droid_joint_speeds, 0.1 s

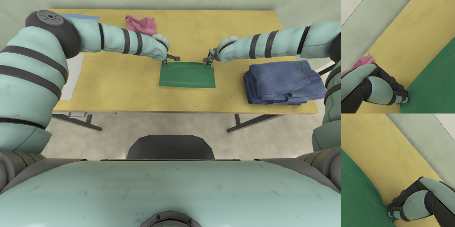R joints 88 55 -106 91 57 -48 100, 594 -214 814, 1 0 -100, 100 -1 1, 0, tips 12 32 106, 18 40 105, 2 41 107. L joints 93 29 -103 77 67 -60 108, 600 32 815, 0 0 -100, -100 2 0, 0, tips 13 -33 106, 18 -40 105, 3 -41 107. Torso joints 230. Base. Head 0 63. Camera 124 -1 1325, 32 0 -95, 0 -100 0

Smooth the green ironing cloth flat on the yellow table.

[0.00, 0.00, 0.00, 0.00, 0.00, 0.00, 0.00, 0.99, 0.005, 0.024, -0.007, -0.003, -0.013, -0.002, 0.006, -0.011, -0.002, 0.00, 0.00, 0.00, 0.00, 0.00, 0.00, 0.00, 1.00, 0.015, -0.083, -0.061, -0.009, 0.054, -0.038, 0.007, 0.027, -0.016, 0.000, 0.000, 0.000, 0.00, 0.00, 0.00]
